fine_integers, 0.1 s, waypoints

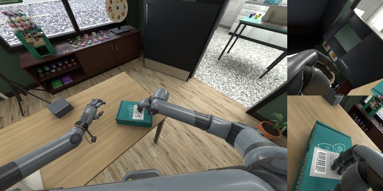R 503 -54 98, -5 -7 -100, 58 81 -9, 45, tips 17 16 123, 26 77 125, 6 77 124, -15 78 121. L 507 213 181, 72 -31 -62, -58 23 -79, 45, tips 17 -16 124, 26 -77 125, 6 -77 125, -15 -78 121. Base. Head -6 50. Camera 124 -7 735, 64 -6 -77, -10 -100 0
50252,-5363,9772,-9453,-29611,1308,4481,1687,1580,12339,2630,7718,12459,560,7703,12420,-1534,7762,12078,50713,21315,18138,-13762,20482,-10092,4462,1687,-1613,12381,2627,-7704,12513,560,-7745,12488,-1537,-7811,12143,0,0,0,-979,8805

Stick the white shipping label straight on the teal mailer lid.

50352,-5743,10209,-9380,-29638,1350,4544,1697,1574,12339,2626,7784,12479,560,7776,12424,-1526,7777,12080,50939,21329,18086,-13807,20445,-10078,4432,1695,-1658,12372,2601,-7667,12509,560,-7667,12482,-1565,-7818,12143,9,2,-3,-983,8803
